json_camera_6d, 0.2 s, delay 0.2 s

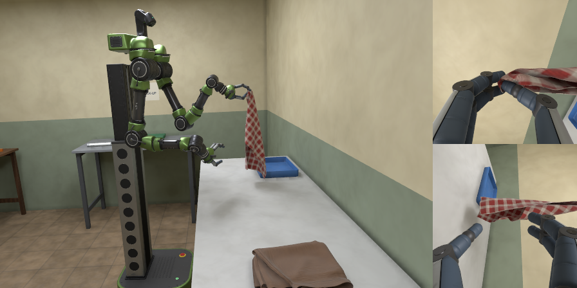R 26 59 1865, 62 -5 78, 4 -99 -10, 71, tips 0 -44 146, 12 44 146, -12 44 146. L 202 -328 1962, 100 -5 2, 5 98 21, 0, tips 0 3 140, 12 -7 144, -12 -5 144. Base. Camera 709, -4 -98 -21
{"right": {"position": [0.026, 0.059, 1.865], "rotation": [-0.780, -0.097, 0.618, 0.044, -0.994, -0.100], "gripper": 0.071, "thumb": [0.000, -0.044, 0.146], "index": [0.012, 0.044, 0.146], "middle": [-0.012, 0.044, 0.146]}, "left": {"position": [0.202, -0.328, 1.962], "rotation": [0.025, 0.209, -0.978, 0.045, 0.977, 0.210], "gripper": 0.000, "thumb": [0.000, 0.003, 0.140], "index": [0.012, -0.007, 0.144], "middle": [-0.012, -0.005, 0.144]}, "base": [0.000, 0.000, 0.000]}

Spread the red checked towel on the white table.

{"right": {"position": [0.028, 0.095, 1.872], "rotation": [-0.780, -0.097, 0.619, 0.044, -0.994, -0.100], "gripper": 0.071, "thumb": [0.000, -0.044, 0.146], "index": [0.012, 0.043, 0.146], "middle": [-0.012, 0.043, 0.146]}, "left": {"position": [0.202, -0.328, 1.962], "rotation": [0.025, 0.210, -0.977, 0.046, 0.976, 0.211], "gripper": 0.000, "thumb": [0.000, -0.013, 0.131], "index": [0.012, 0.009, 0.136], "middle": [-0.012, 0.009, 0.136]}, "base": [0.000, 0.000, 0.000]}
